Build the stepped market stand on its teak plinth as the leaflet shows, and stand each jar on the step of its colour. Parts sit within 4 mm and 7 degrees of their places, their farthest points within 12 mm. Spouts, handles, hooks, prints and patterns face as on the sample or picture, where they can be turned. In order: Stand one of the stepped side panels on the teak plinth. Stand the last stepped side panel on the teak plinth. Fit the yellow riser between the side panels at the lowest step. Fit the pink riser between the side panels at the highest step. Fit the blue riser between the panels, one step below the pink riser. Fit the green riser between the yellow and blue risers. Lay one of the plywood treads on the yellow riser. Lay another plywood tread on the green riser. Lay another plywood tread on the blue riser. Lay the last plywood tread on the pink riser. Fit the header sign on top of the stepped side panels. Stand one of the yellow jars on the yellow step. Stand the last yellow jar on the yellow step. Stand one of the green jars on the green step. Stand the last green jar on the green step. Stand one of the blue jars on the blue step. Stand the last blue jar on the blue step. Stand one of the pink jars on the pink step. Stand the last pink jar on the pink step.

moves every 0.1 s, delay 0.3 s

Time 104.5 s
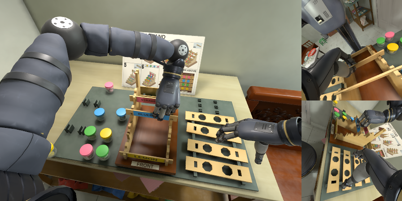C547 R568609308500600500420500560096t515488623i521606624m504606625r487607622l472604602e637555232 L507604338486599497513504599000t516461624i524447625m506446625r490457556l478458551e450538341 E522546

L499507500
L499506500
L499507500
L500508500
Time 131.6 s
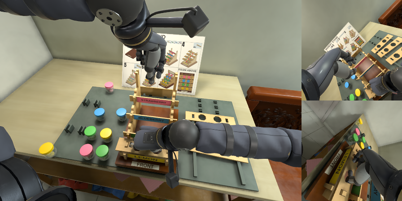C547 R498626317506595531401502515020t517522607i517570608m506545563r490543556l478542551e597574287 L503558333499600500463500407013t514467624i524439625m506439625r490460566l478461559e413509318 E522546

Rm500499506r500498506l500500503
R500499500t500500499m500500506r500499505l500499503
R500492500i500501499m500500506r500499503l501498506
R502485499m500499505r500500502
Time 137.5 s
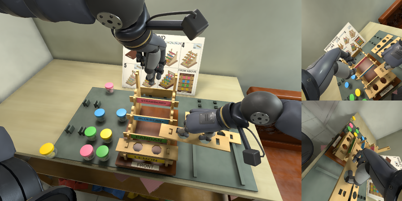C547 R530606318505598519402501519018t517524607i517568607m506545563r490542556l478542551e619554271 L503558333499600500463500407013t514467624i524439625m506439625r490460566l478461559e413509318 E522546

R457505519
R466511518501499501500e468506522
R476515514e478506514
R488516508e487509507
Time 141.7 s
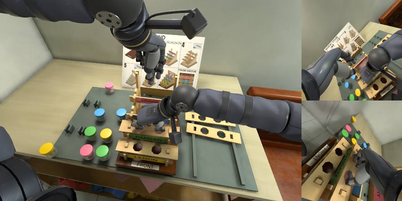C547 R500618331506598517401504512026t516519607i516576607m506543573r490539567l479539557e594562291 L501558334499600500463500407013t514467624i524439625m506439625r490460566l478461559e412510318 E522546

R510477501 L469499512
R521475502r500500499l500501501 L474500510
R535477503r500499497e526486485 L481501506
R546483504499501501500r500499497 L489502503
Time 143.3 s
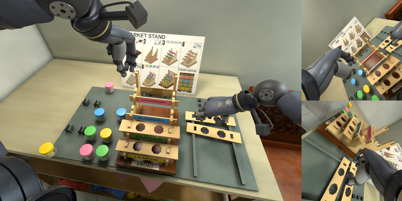C547 R560620339504598518403499524026t516519607i516576607m506544574r490540566l479539559e625566261 L484558340500600500464500407013t514467624i524439625m506439625r490460566l478461559e395523312 E522546

R506522501
R501514500
R500507500
hold
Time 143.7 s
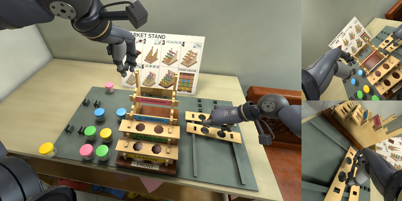C547 R568632340505598519403500525026t516519607i516576607m506544574r490540566l479539559e625571259 L484558340500600500464500407013t514467624i524439625m506439625r490460566l478461559e395523312 E522546

hold
R499504500500501500500
R499508501
R500509501
R500508501
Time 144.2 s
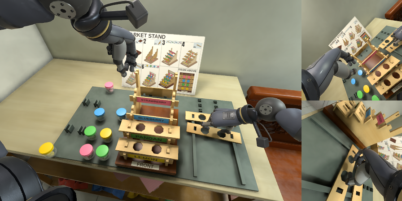C547 R568634341505598519403500525026t516519607i516576607m506544574r490540566l479539559e625572260 L484558340500600500464500407013t514467624i524439625m506439625r490460566l478461559e395523312 E522546

R500507500
R500505499
R500503499
R500501500
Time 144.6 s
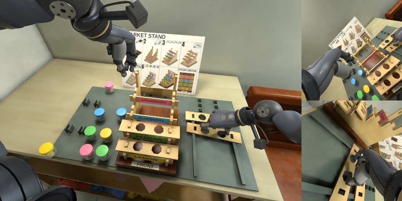C547 R567638341505598519403500526026t516519607i516576607m506544574r490540566l479539559e624574260 L484558340500600500464500407013t514467624i524439625m506439625r490460566l478461559e395523312 E522546

hold
hold
R501501500501500500500t501504499i501496500
R501502500501499500500t501505499
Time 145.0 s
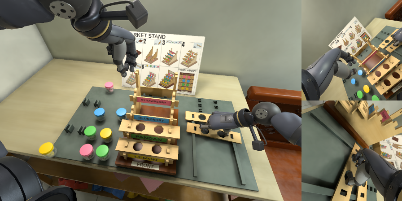C547 R567639341505598519403500526026t516519607i516576607m506544574r490540566l479539559e624574260 L484558340500600500464500407013t514467624i524439625m506439625r490460566l478461559e395523312 E522546

Ri501495501
Ri500495500
Ri500495500
Rt500496501i501495500
Rt500501500i500499499
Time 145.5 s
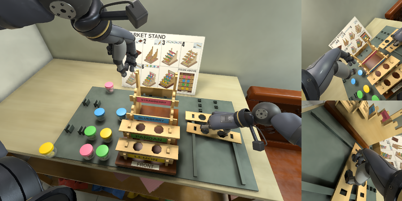C547 R568639341505598520403500525020t517523606i517571608m506544574r490540566l479539559e624575260 L484558340500600500464500407013t514467624i524439625m506439625r490460566l478461559e395523312 E522546

Rt500505499i500497498m500500498r500500498l500500498
Rt501509498i501495498m500500497r500500497
Ri501494498m500500497l501500497
R500499500t501508498i501492498m500500497r500500497
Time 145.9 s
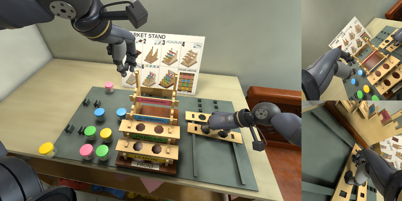C547 R568639341505598520403500525018t516523606i517568607m506544574r490540566l479539559e624575260 L484558340500600500464500407013t514467624i524439625m506439625r490460566l478461559e395523312 E522546

R500493500m500500497r500500497l501501498
R500484500m500500497r500500497l500500498
R499473499m500500497r500500497l500500498
R496465497e506481498
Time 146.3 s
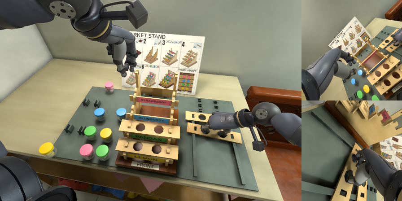C547 R568638341505598520403500525017t517524607i517568608m506544570r490540562l479539556e624574260 L484558340500600500464500407013t514467624i524439625m506439625r490460566l478461559e395523312 E522546

R490459492m500500497r500501497l500501498e507477497
R483455487
R475456485m500500497l500501498
R470459486500499500500m500501498r499501499
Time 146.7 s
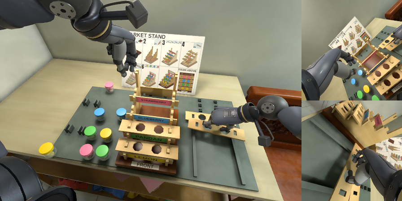C547 R566624339505598520403500525017t517524607i517568608m506544566r491540559l479540553e626567259 L484558340500600500464500407013t514467624i524439625m506439625r490460566l478461559e395523312 E522546

R465463489500498500500
R461466492499497500500e491479518
R456470495499497500500t500508497r500501499l500501499
R453474499500497500500
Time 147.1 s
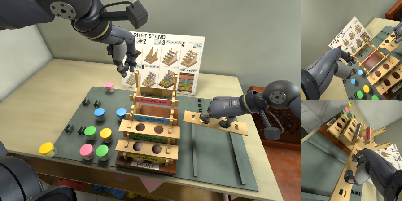C547 R556608334505598520403500524017t517524607i517568608m506544563r490541557l479541551e626559261 L484558340500600500464500407013t514467624i524439625m506439625r490460566l478461559e395523312 E522546

R451480504500497501500
R451485509500498501500
R450491514500498500500e466492534
R451497517500498500500e461493534
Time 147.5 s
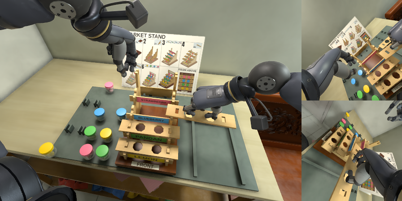C547 R534595333504598520402500519017t517524607i517568608m506545563r490542556l478542551e618552273 L484558340500600500464500407013t514467624i524439625m506439625r490460566l478461559e395523312 E522546

R453504519500498501500e461499530
R458511520500498501500e463503525
R469517517e470509518 Le499499498
R480520513501500500500
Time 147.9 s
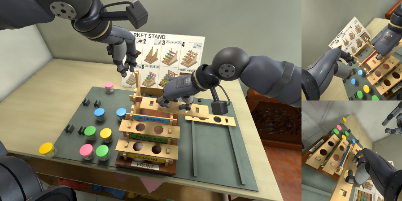C547 R513594339503598519401500516017t517524607i517568608m506545563r490542556l478542550e602550287 L484559340500600500464500407013t514467624i524439625m506439625r490460566l478461559e395523312 E522546

R490519506
R497515502
R500508500
hold
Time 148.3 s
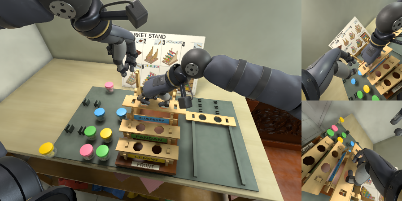C547 R503601345503598519401500515017t517524607i517568608m506545563r490542556l478542550e592554292 L484558340500600500464500407013t514467624i524439625m506439625r490460566l478461559e395522312 E522546

hold
hold
R501500501499499500500
R501502502497498500500
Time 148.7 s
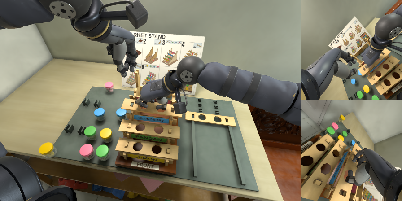C547 R502604345503598520401500516017t517524607i517568608m506545563r490542556l478542550e592555292 L484558340500600500464500407013t514467624i524439625m506439625r490460566l478461559e395522312 E522546

R501504502497498500500
R500505502
R500505501
R500505500
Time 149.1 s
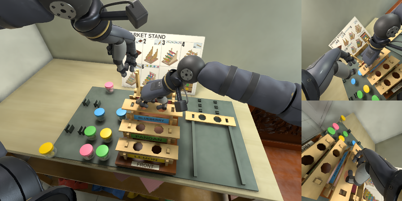C547 R503605346503599517401500513017t517524607i517568608m506545563r490542556l478542550e591556293 L484558340500600500464500407013t514467624i524439625m506439625r490460566l478461559e395522312 E522546

R501505500
R501505501
R500505501
R500505500
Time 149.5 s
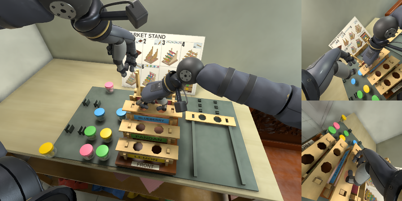C547 R503607346503599517401500513017t517524607i517568608m506545563r490542556l478542550e591558293 L484558340500600500464500407013t514467624i524439625m506439625r490460566l478461559e395522312 E522546

R500505500
R501504501
Rt499507497m500500499r500501500
hold
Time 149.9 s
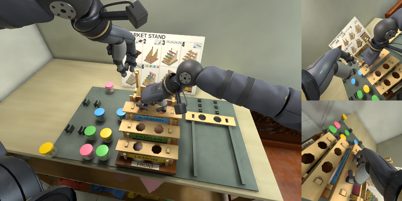C547 R503609346503599517401500513017t517524607i517568608m506545563r490542556l478542550e591559293 L484558340500600501464501407013t514467624i524439625m506439625r490460566l478461559e395522312 E522546

Rt500508497
Rt500505498i501494498
R501500501t500501500i500499500
R501499500500500500500t500499500i500501500
Rt500497500i500502500
Rt500496501i500503500
Rt499495500i499506500m500500502r500499501l500500501
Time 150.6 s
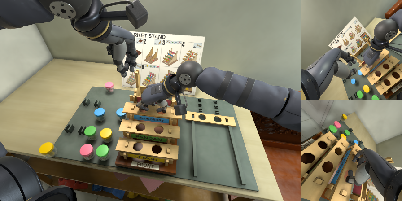C547 R503609346503598517401500513018t517524607i517569608m506545562r490543556l478542550e591559293 L484558340500600500464500407013t514467624i524439625m506439625r490460566l478461559e395522312 E522546

Rm500499506r500497504l500499503
Ri499503499r500496506l501497504
Rt500499499m500500506r500499509l500499504
R500498501i500500499m500500506r500500507l500499502 L498500501
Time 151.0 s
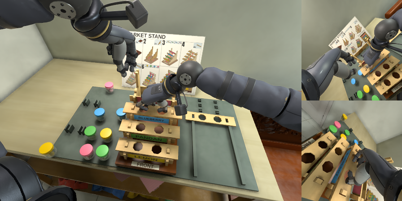C547 R503609346503598517401500513026t516519607i516575608m506544565r490541557l478541552e591559293 L484558340500600500464500407013t514467624i524439625m506439625r490460566l478461559e395522312 E522546

R500492501m500500505r500500506l500500502 L492499504
R502484501t500501500r500501506 L485499507
R509478501r500501503l501500502e506486498 L476499510
R519476500m500500501r500500499 L471500512
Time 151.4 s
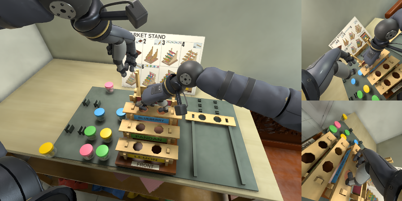C547 R503607346502598517401500513027t516518606i516575607m506544573r490539566l478539556e591558293 L483558341500600500464500407013t514467624i524439625m506439625r490460566l478461559e394523311 E522546

R532477502r500501497l500500502 L471500511
R542482503r500500498l500500502 L475500510
R549489505r500500498 L482500508
R550497507499501500500r500500499e525500483 L488501505
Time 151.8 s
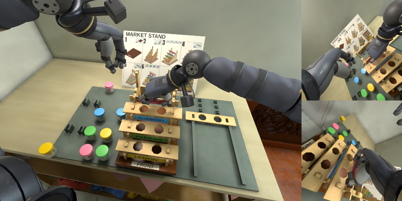C547 R509599346503598517401500513026t516519606i516575607m506544574r490540568l479539557e597553290 L473558345500600500464500407013t514467624i524439625m506439625r490460566l478461559e387532306 E522546

R550504508 L494501502
R549509508
R547516508500501500500
R545522509
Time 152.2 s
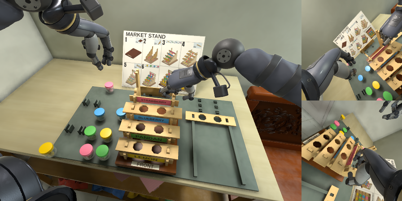C547 R529595349503599517401500514026t516519606i516575607m506544574r490540566l478539559e607554283 L466558348500600500464500407013t514467624i524439625m506439625r490460566l478461559e383537303 E522546

R542526510501501500500
R539530510e508515489
R535534510501501499500e504514493
R531537509e501516495
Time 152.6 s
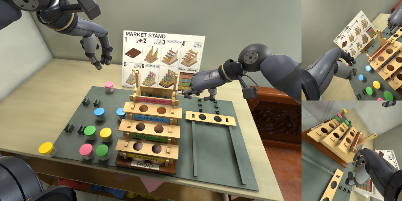C547 R549602353502599517401500515026t516519606i516575607m506544574r490540566l478539559e613560277 L466558348500600500464500407013t514467624i524439625m506439625r490460566l478461559e383536303 E522546

R526539508501501500500e499519497
R520538507e497518498
R513534505501500499500 L500499500
R507527503
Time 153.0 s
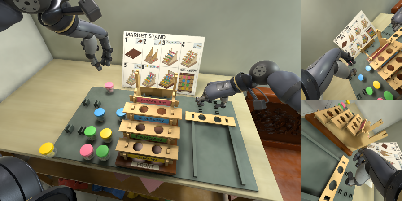C547 R565620358503598518401500516026t516519606i516575607m506544574r490540566l478539559e614568274 L466558348500600500464500407013t514467624i524439625m506439625r490460566l478461559e383537303 E522546

R503520502
R501513500
R500506500
hold
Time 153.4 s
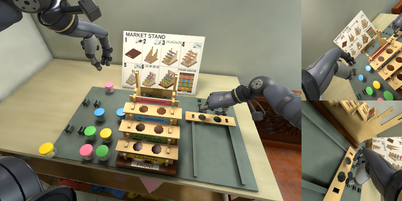C547 R569632359503598519401500516026t516519606i516575607m506544574r490540566l478539559e612574275 L466558348500600500464500407013t514467624i524439625m506439625r490460566l478461559e383537303 E522546

hold
R500504499
R500508500501500501500
R500510500
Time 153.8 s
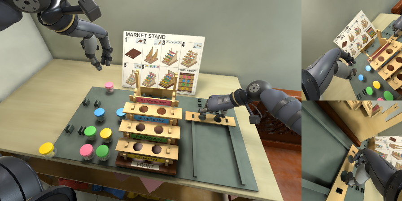C547 R569634359504598519401500516026t516519606i516575607m506544574r490540566l478539559e612575275 L466558348500600500464500407013t514467624i524439625m506439625r490460566l478461559e383537303 E522546

R500508500
R500506500
R500505500
hold
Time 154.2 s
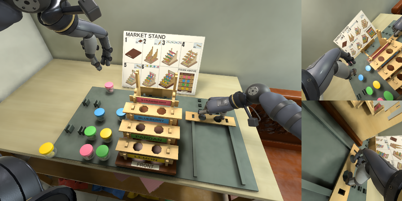C547 R569638359503598520401499516026t516519606i516575607m506544574r490540566l478539559e611577274 L466558348500600500464500407013t514467624i524439625m506439625r490460566l478461559e383537303 E522546

hold
hold
R500502499t501505500i500495500
R501502499499500499500
R501502500t501504500i501495500
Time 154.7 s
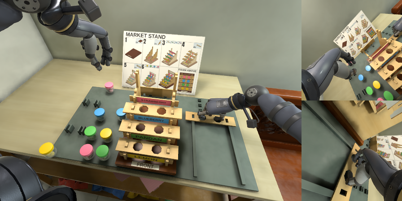C547 R569639360503598520401499516026t516519606i516575607m506544574r490540566l478539559e611578274 L466558348500600500464500407013t514467624i524439625m506439625r490460566l478461559e383537303 E522546

Ri501495500
R500501500t500496500i500495500
Rt500498500i499500500
Rt500502499i500499499m500500499r500500499
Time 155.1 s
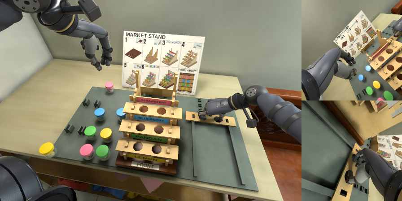C547 R569639359504598519401501516019t516523606i517569607m506544574r490540566l478539559e611578275 L466558348500600500464500407013t514467624i524439625m506439625r490460566l478461559e383537303 E522546

Rt501507499i501496498m500500497r500500497l500500498
Rt501508498i501493497l501500497
Rm500500497r500500497
R500499500t501507498i501492497m500500497r500500497l501501498
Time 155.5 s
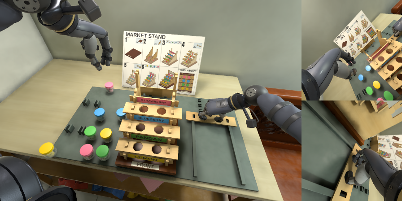C547 R569639359504598519401501516018t516523606i517568607m506544573r490540565l478539559e611578275 L466558348500600500464500407013t514467624i524439625m506439625r490460566l478461559e383537303 E522546

R500492500m500500497r500500497l501500498
R500482500m500500497r500500497l500500498
R500472500m500500497r500500497l500500498e507484499
R500465500e507481500
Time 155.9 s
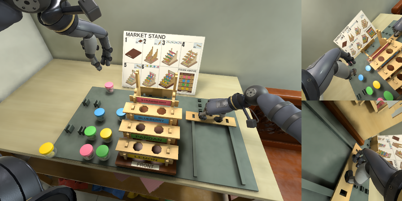C547 R569638359504598519401501516017t517524606i517568607m506544569r490540561l479540555e611578274 L466558348500600500464500407013t514467624i524439625m506439625r490460566l478461559e383537303 E522546

R500457500m500500497r500501497l500501498e507479500
R501450500e507476499
R501446500e505475501
R499446499t499507497m500501498r499501499l500501499e504474500
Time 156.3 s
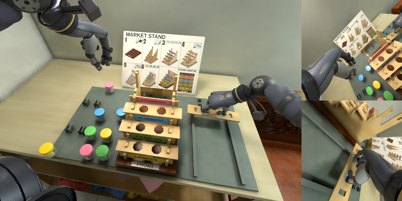C547 R569621359504598519401500517017t517524607i517568607m506544565r490541558l479541553e614570274 L466558348500600500464500407013t514467624i524439625m506439625r490460566l478461559e383537303 E522546

R496448496e503475501
R490449494500499501500e502474501
R481453491r500502499e501477500
R471458488
